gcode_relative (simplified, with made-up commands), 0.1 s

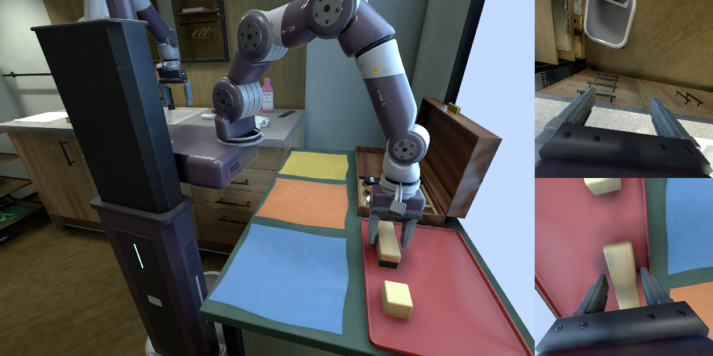R -28 -586 41, 0 -1 -100, -10 100 -1, 57. L 306 214 256, -1 1 -100, -10 100 1, 94. Base. Camera -540 -509 431, 82 34 -45, 36 -93 -4

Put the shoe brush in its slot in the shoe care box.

T1 G91 G1 X0.0 Y0.0 Z0.0 A0.0 B0.0 C0.0 S51.2
